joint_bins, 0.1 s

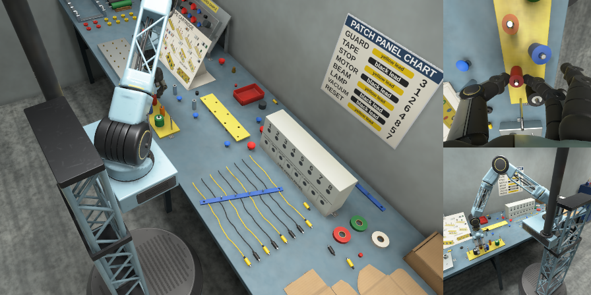R joints -41 52 21 105 -33 30 -85, 405 547 74, -1 0 -100, -98 18 1, 23, tips 0 -26 176, 30 94 176, 0 21 178, -30 102 174. Torso joints 673. Base. Camera -128 -698 1228, 41 51 -76, 82 -57 6

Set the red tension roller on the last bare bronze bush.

128 128 128 128 128 128 128 14 128 124 129 128 128 128 128 134 130 128 126 130 128 128 128 128
